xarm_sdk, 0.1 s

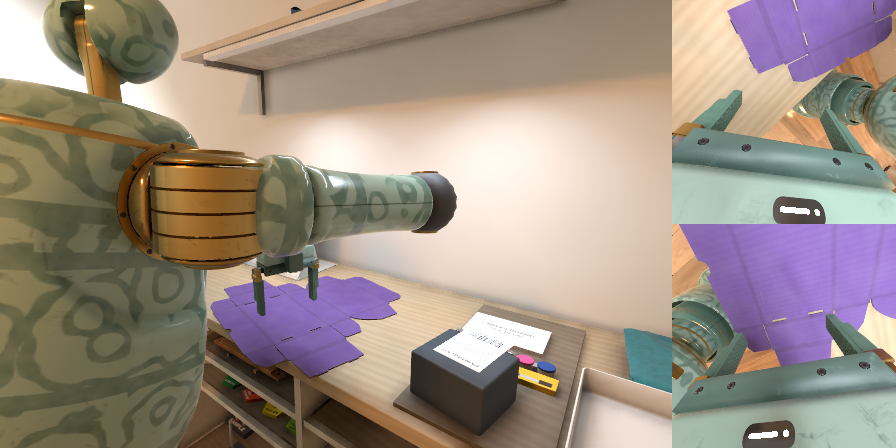R 400 -42 81, 0 0 -100, 95 -32 0, 110. L 430 314 145, -1 -40 -92, -81 -53 24, 110. Base. Camera -89 -533 394, 78 58 -21, 59 -80 -1
right.set_servo_cartesian([400.2, -41.9, 81.0, 179.8, -0.2, 71.3])
right.set_gripper_position(850)
left.set_servo_cartesian([430.2, 314.2, 144.9, 165.4, -18.6, -51.9])
left.set_gripper_position(850)
base.move(0.0, 0.0, 0.0)

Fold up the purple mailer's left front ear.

right.set_servo_cartesian([400.3, -42.2, 81.1, 179.9, -0.2, 71.3])
left.set_servo_cartesian([444.9, 256.1, 115.5, 168.2, -17.8, -67.3])
base.move(-0.1, 0.0, 0.0)
